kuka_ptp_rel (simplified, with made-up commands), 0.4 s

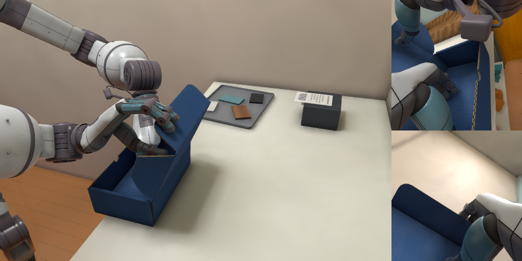R joints 101 -10 -124 89 -34 -89 125, 648 407 1010, 83 46 -30, 27 14 95, 68, tips 22 17 153, 30 109 154, 6 102 155. L joints -2 49 16 117 64 -62 -21, 498 447 822, 1 0 -100, -87 49 -1, 91, tips 21 -2 153, 30 -113 155, 5 -113 154. Torso joints 496. Base. Camera 1113 105 1370, -65 54 -53, 66 75 -5

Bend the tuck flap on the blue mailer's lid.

R: PTP_REL {A1 -5.90, A2 2.78, A3 2.81, A4 1.35, A5 -6.92, A6 -0.12, A7 -4.01}
R: GRIP(61.5)
R: SET_thumb({thumb_x 0.0, thumb_y -4.6, thumb_z -0.1})
R: SET_index({index_x 0.1, index_y -3.2, index_z 0.1})
R: SET_middle({middle_x 0.0, middle_y 1.1, middle_z -0.6})
L: PTP_REL {A1 0.01, A2 0.00, A3 -0.02, A4 -0.05, A5 0.03, A6 0.01, A7 -0.04}
L: GRIP(88.6)
